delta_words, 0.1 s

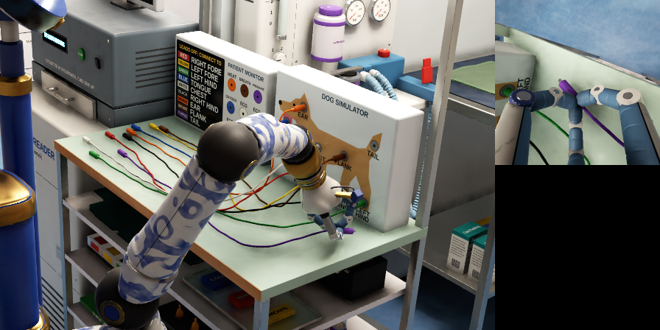R 233 811 1521, 45 87 21, -78 50 -37, 2, tips 0 -9 128, 9 2 132, -9 2 132. Base. Camera 842, 2 40 92, 100 -5 0

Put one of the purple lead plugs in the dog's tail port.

R left 1 up 3 tipaway 0 close 2t500504498i487495490m513495490 B500500500
